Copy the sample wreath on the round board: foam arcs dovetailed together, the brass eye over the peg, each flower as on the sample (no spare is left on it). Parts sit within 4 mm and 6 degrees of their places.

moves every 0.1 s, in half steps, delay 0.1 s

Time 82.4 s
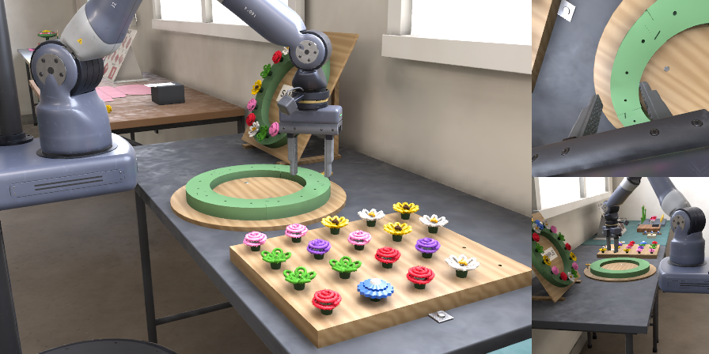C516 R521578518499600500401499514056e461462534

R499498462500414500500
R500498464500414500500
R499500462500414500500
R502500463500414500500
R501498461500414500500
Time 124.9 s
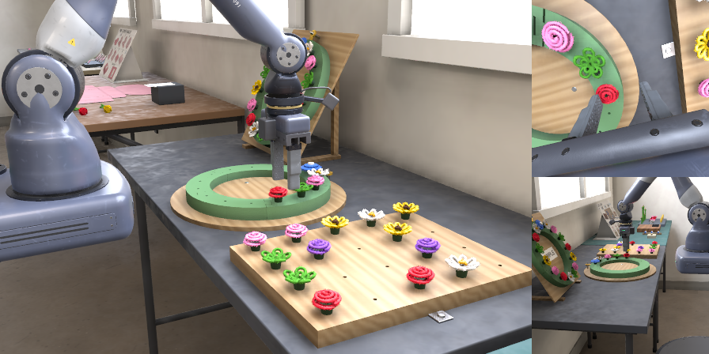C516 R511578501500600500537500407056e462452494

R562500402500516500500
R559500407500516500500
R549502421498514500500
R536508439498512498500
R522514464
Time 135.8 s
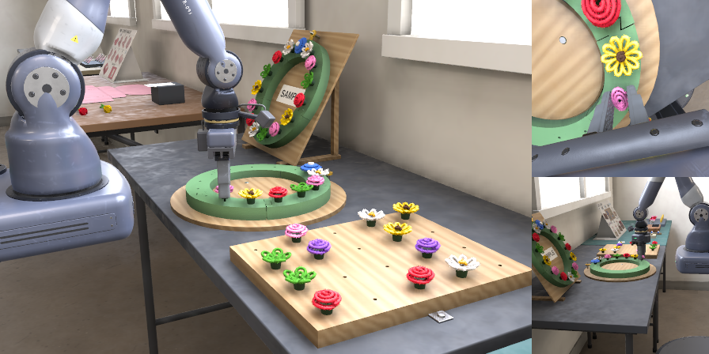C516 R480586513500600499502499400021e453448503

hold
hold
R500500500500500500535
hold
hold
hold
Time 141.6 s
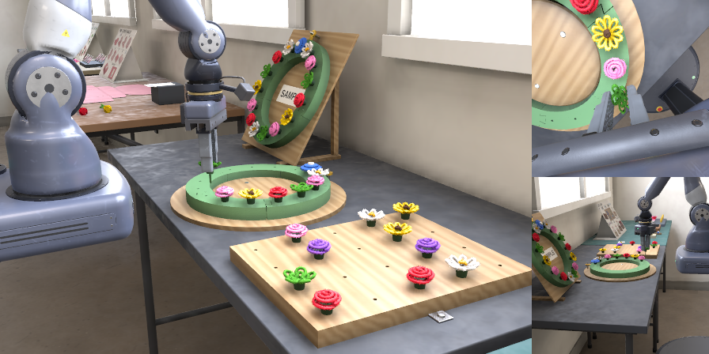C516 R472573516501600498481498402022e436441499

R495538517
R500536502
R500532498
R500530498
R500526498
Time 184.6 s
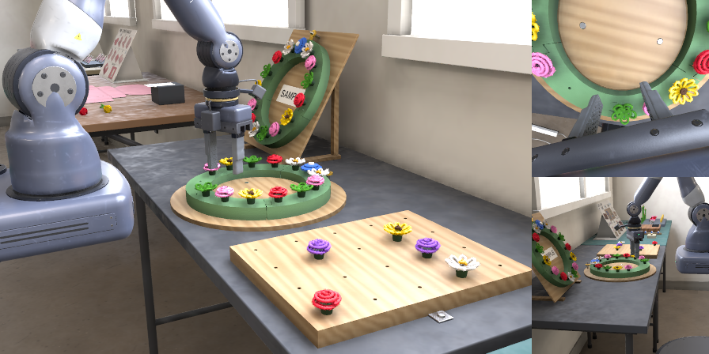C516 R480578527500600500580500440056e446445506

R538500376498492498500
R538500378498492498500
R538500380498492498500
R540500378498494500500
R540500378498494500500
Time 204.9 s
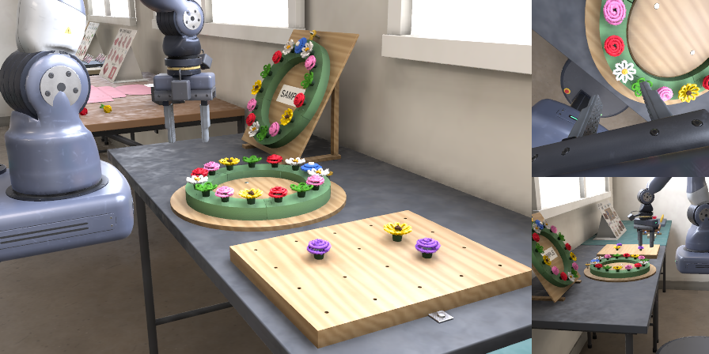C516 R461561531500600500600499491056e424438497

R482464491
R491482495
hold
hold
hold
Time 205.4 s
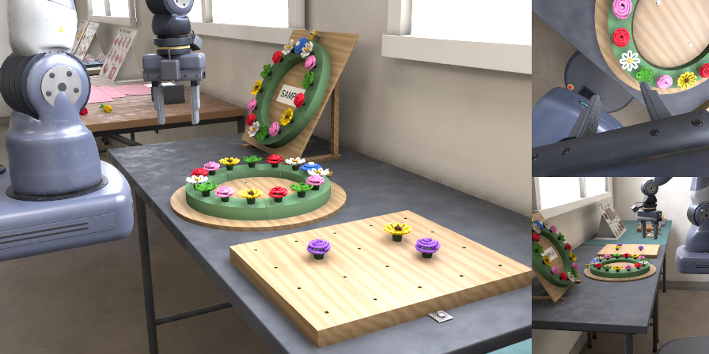C516 R457554530500600499600500491056e414437488

hold
hold
hold
hold
hold
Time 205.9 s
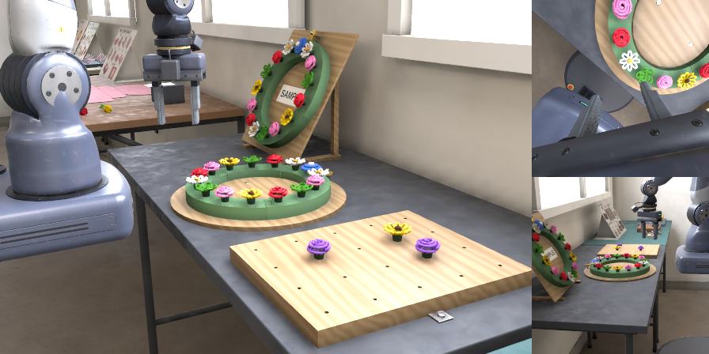C516 R458554530500600499600500491056e414437488

hold
hold
hold
hold
hold
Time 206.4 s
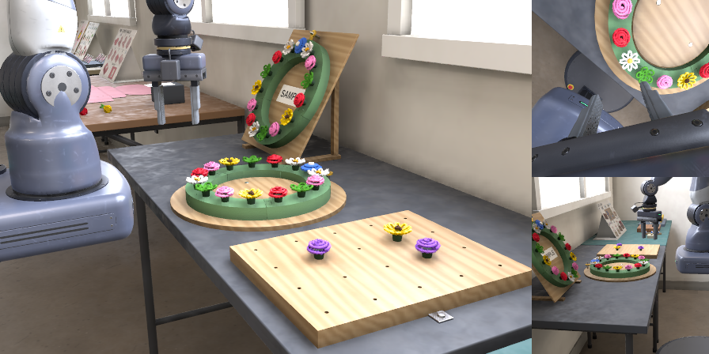C516 R458554530500600499600500491056e414437488

done
